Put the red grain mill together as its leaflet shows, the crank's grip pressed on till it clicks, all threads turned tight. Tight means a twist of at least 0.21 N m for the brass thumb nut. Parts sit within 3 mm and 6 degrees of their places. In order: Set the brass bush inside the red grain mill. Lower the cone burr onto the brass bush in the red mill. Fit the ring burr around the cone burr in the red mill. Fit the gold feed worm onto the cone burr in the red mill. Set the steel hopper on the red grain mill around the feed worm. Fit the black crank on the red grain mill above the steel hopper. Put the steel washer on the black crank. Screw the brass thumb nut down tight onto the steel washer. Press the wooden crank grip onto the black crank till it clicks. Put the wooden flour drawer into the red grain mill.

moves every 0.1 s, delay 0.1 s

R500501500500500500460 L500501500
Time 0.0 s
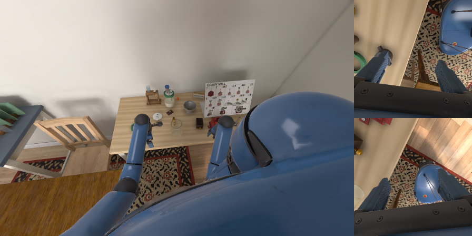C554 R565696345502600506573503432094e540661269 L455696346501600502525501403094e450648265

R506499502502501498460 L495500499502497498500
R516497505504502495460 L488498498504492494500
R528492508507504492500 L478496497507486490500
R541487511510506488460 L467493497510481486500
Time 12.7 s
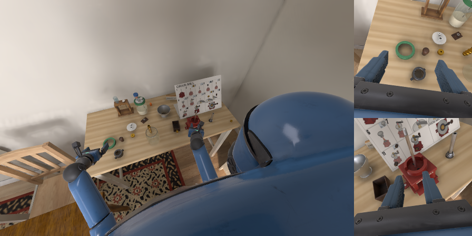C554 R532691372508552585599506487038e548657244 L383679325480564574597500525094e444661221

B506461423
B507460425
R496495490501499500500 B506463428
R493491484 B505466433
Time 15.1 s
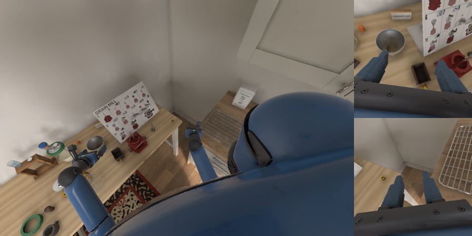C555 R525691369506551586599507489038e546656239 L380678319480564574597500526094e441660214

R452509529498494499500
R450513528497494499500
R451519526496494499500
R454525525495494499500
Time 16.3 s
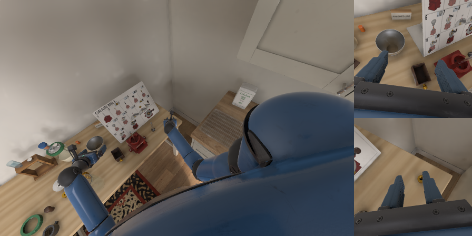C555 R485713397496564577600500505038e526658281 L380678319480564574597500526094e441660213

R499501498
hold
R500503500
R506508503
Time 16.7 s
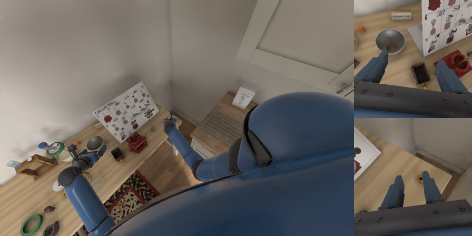C555 R485713397496564577600500505038e526658281 L380677319480564574597500526094e441660214

R510513505
R507516506
R503517507
R500516508
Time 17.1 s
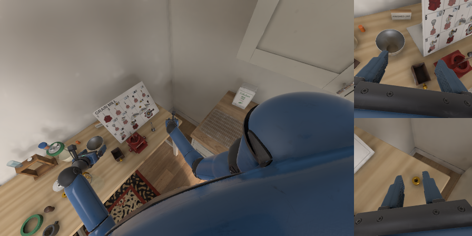C555 R488718400496564577600500505038e526657284 L380677319480564574597500526094e441660214

R499515506
R498512505
R499508502
R499503500
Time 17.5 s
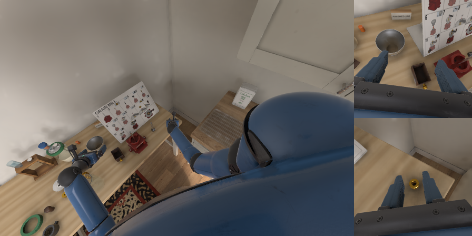C555 R488725403496564577600500505038e524655289 L380678319480564574597500526094e441660213

hold
hold
R499500498499500499462
hold
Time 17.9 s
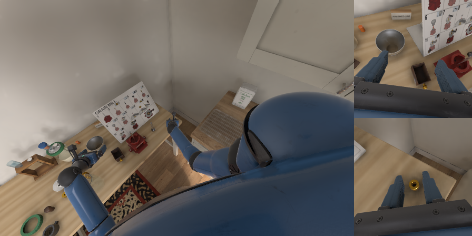C555 R488725404496564577600500505038e523655290 L380677319480564574597500526094e441660214

R499500498500500500500
hold
hold
hold
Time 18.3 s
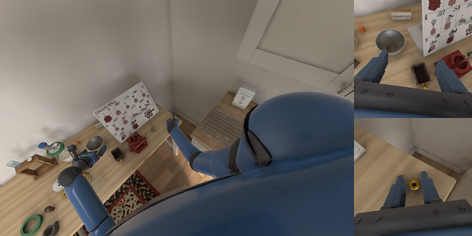C555 R488725404496564577600500505025e523655290 L380678319480564574597500526094e441660214

hold
hold
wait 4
R499499497
hold
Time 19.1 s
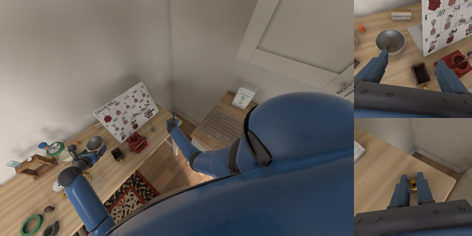C555 R488725404496564577600500505018e523655290 L380677319480564574597500526094e441660214

hold
R499488498
R498476497
R492468491499498499500
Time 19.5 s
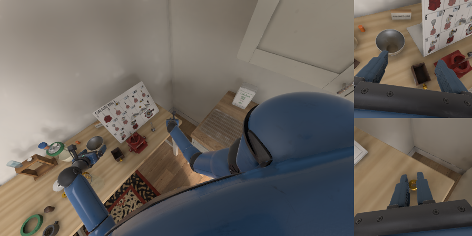C555 R488722403496564576600500505018e524655289 L380678319480564574597500526094e441660213

R485463483499496498500
R476463473500494498500
R469466466500492499500
R465469463501490500500
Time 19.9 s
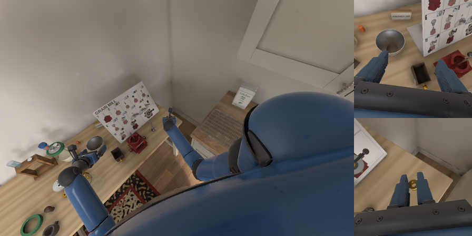C555 R481706395492565575599498512018e526658281 L380677319480564574597500526094e441660214

R463471461501490501500
R463473459500490501500
R462474459500489500500
R462474459501489500500
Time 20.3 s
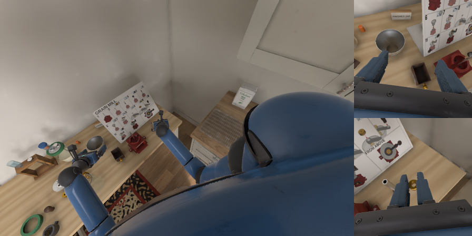C555 R466693378480565574596499527018e529659273 L380677319480564574597500526094e441660214

R462474458501489501500
R463474457500489501500
R464474457499489500500
R465474459500489500500
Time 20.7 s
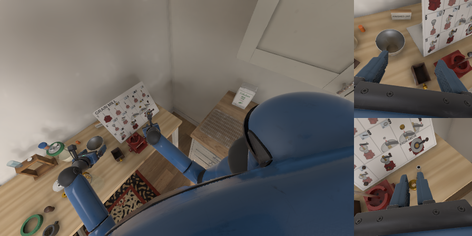C555 R450681361468564570591499542018e530660269 L380677319480564574597500526094e441660214

R468476463500490500500
R475481471499492500500
R483487480499495500500
R490494489
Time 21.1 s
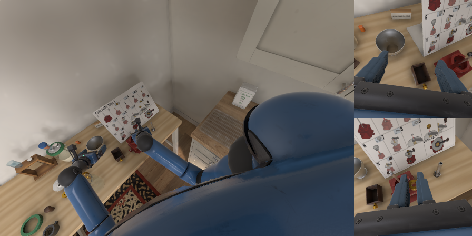C555 R439671347459564565584499554018e528659269 L380677319480564574597500526094e441660214

hold
hold
hold
hold
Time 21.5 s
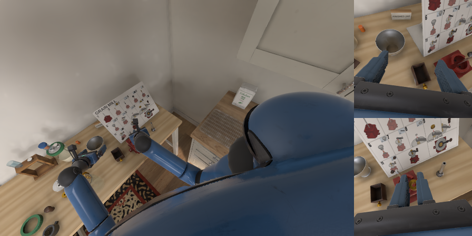C555 R437670345458564564584500554018e526659269 L380677319480564574597500526094e441660214

hold
hold
R499502498
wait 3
R489501501
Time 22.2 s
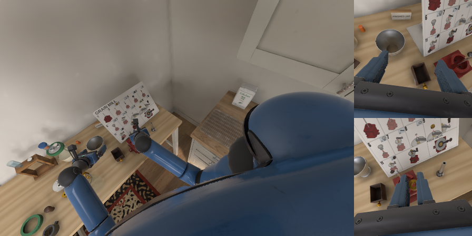C555 R437670345459564564584500554018e526659269 L380677319480564574597500526094e441660214

R478501504
R472501507
R470502508500499500500
R472502507
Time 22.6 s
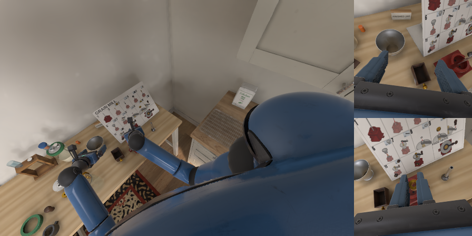C555 R428670348459564564584500554018e520658272 L380677319480564574597500526094e441660214

R478503504
R487507501
R496510499
R500507498
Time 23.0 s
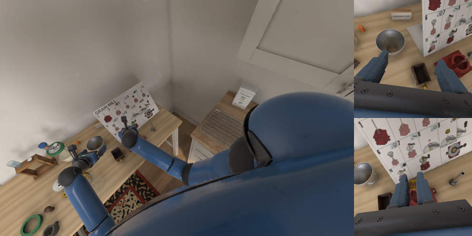C555 R421673350458564564584500555018e513656276 L380678319480564574597500526094e441660214

hold
R499502498
hold
hold
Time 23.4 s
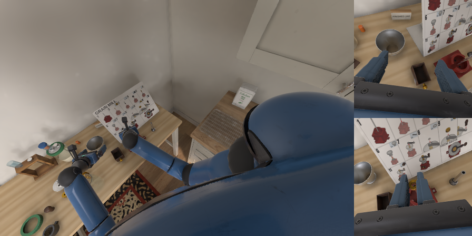C555 R421674351458564564583500555018e513656275 L380677319480564574597500526094e441660214

R499501498
R499502498
R499505499
R499507499
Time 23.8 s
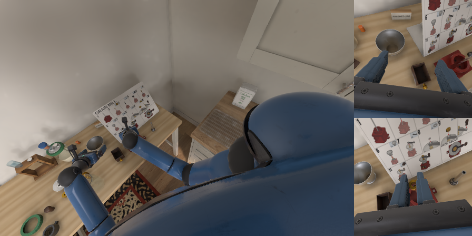C555 R421674351458564564583500555018e513656275 L380677319480564574597500526094e441660214

R499506498
hold
hold
hold
R500510498
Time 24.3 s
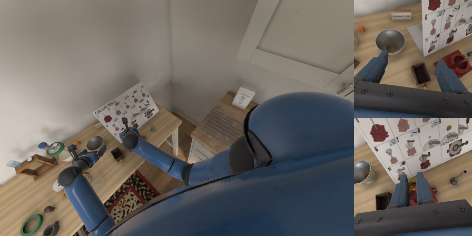C555 R421676351458564564584500555018e513656275 L380677319480564574597500526094e441660214

R500519498
R499525498
R499527499
R499528498
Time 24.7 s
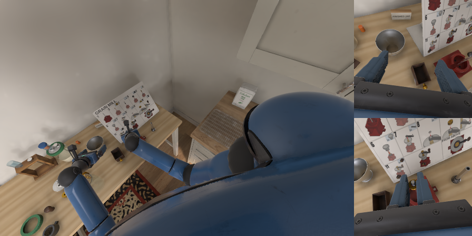C555 R421683351458564564584500555018e514656275 L380677319480564574597500526094e441660214

R499528498
R499528498
R499527498
R499527498
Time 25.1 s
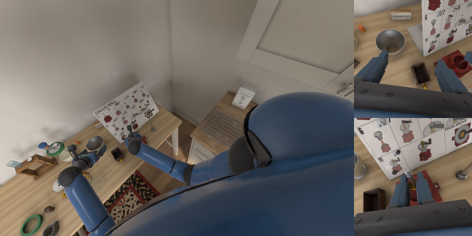C555 R421695351458564564583500555018e515657275 L380677319480564574597500526094e441660214

R499525498
R499519498
R499513498
R499507498
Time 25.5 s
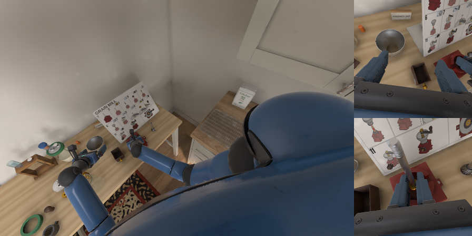C555 R421705351458564564584500555018e515656275 L380678319480564574597500526094e441660214

hold
hold
R499501498500500500510
R499501498500500500505
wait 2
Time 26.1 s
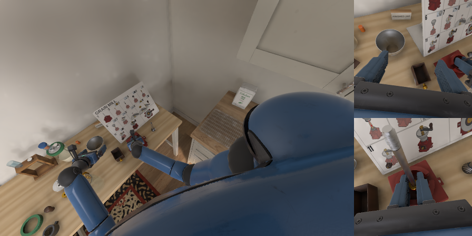C555 R421707351458564564584500555018e514656275 L380677319480564574597500526094e441660214

R500500497
R504493491
R509486484
R514482479
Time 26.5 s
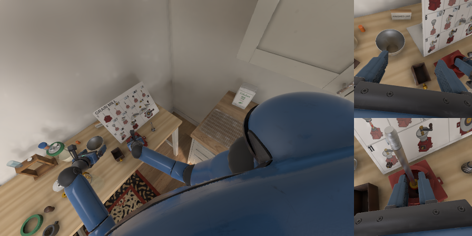C555 R422705349458564564584500555023e516657274 L380678319480564574597500526094e441660214

R518480479499500500500 L501500499500500500460
R528481491498502499500 L508499505500502500460
R538484504498505499500 L518498513501505500460
R543488515499507499500 L531495522501509500500
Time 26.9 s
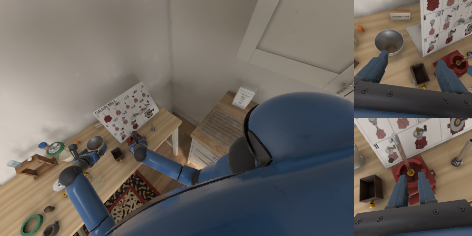C555 R431696343459565563584501554023e526659270 L382677321481564574597500524094e441660214

R546490521500508499500 L541492528501511500500
R547490523501509499500 L546490531501512500460
R548491522501509499500 L548489532501513500467
R548491521501509499500 L549490532502513500500
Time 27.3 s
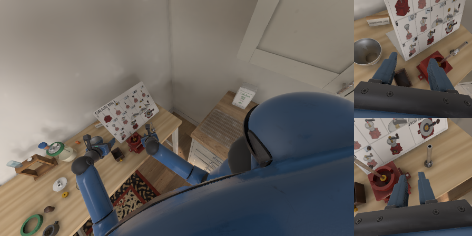C555 R451691352467566567590500544023e535660265 L398673333492563577600501510054e440660217

R548491520501510499500 L549491532502513500500
R548490518501510499500 L549494532502512500500
R548489517501510499500 L549498533501511500500
R548488514501510500500 L548505534501510500500
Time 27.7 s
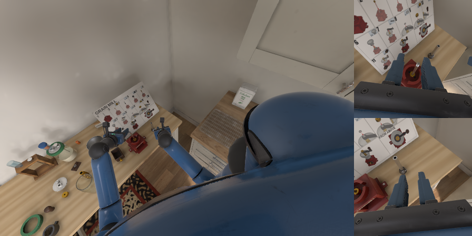C555 R473686361477566572595499531023e541660261 L420669348506561579600501491036e438659225

R546487512502509500500 L545512534501509499500
R536489507502507500500 L539523533500508499500
R523491503501504500500 L532532531499506499500
R510496500500502500500 L522541526498502499500
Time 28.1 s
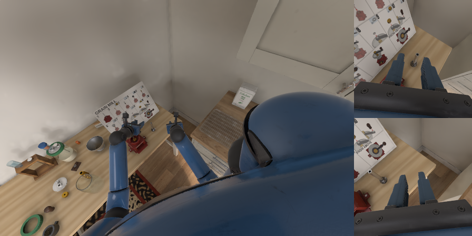C555 R492681367486564575598500519023e543659255 L440675364517561577597501478036e439656236

L512545521498500500500
R498501498 L504539513498499500500
L500527506
L498514501499499500500
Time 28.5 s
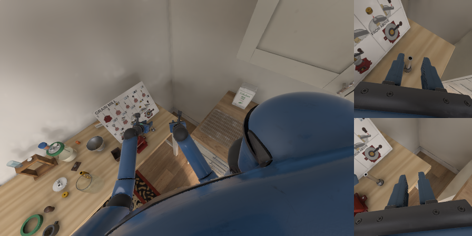C555 R496679368487564575598500517023e544659254 L448692374519563575597500476036e440653246

L498505498
hold
hold
hold
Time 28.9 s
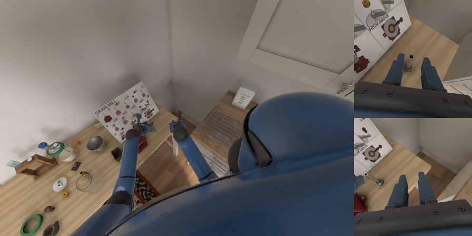C555 R496679368487564575598500517023e544659254 L448696375518564575597500477036e440653247

hold
L498500498
R497500498 L497499498
hold
R498501497
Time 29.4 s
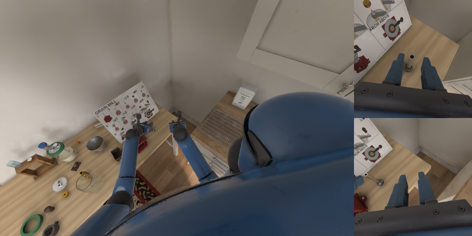C555 R496679368487564575599500517023e544659254 L447695375518564575597500477036e440653247

hold
hold
L500509501
L501517505500501500500
L501522507
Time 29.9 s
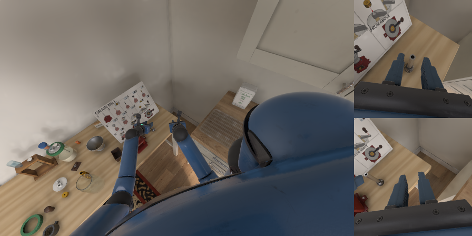C555 R496679368487564575599500517023e544659254 L447697375518564575597500477036e440652248

L501523508
L501520506
L501515504
L500512502
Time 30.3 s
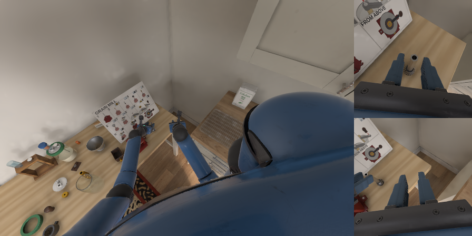C555 R496679368487564575599500517023e544659254 L448706379519564574597500476036e440649254

L500509501
L500505499
hold
hold
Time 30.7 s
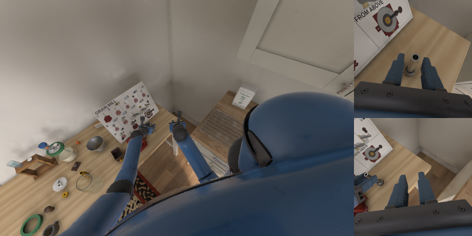C555 R496679368487564575599500517023e544659254 L449710381519564574597500476036e440647257

L499500498500500500464
hold
hold
hold
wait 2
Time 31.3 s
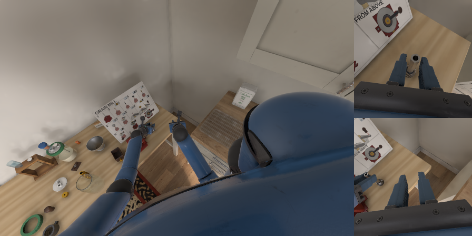C555 R496679368487564575599500517023e544659254 L449710381519564574597500476020e440647258

hold
hold
L499499497
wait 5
L500498497
hold
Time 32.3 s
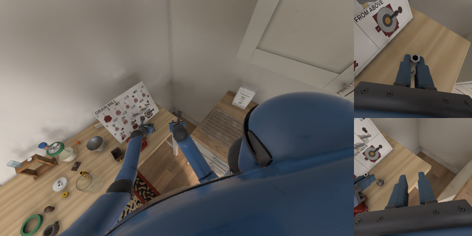C555 R496679368487564575599500517023e544659254 L449710381519564574597500476014e440647257

hold
hold
L499488498
L500476497
L500466495499500501500
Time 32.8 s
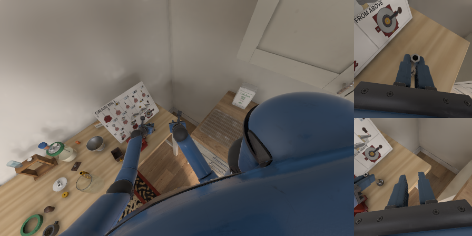C555 R496679368487564575599500517023e544659254 L449708381519564574597500476014e440648256

L499460491
L495456486499499501500
L491457480500498500500
L488458476501498499500
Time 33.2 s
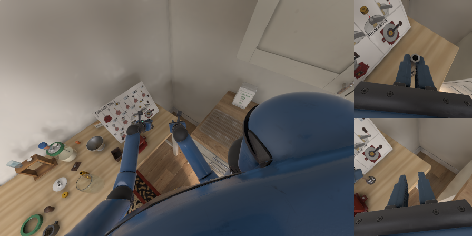C555 R496679368487564575598500517023e544659254 L449691378517566573597501476014e441651251

L486460472501497498500
L484461470502497498500
L484462469502497499500
L484464469501497499500
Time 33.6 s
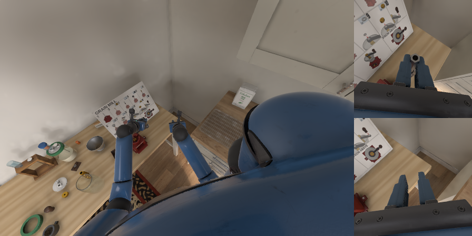C555 R496679368487564575598500517023e544659254 L443673367515565575598500480014e440655241

L484466471
L486474477500498500500
L489482484
L494491492
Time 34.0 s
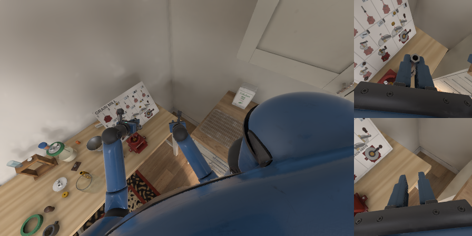C555 R496679368487564575598500517023e544659254 L437659355513564576599499484014e439657235

hold
hold
L499500498
hold
L498501497
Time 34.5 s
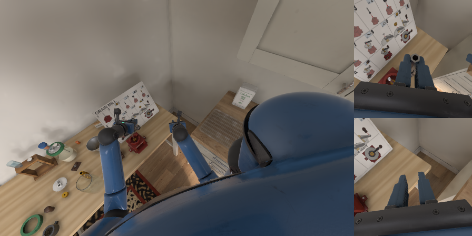C555 R496679368487564575599500517023e544659254 L436656354512564576599499484014e439657235

hold
hold
hold
L489500495
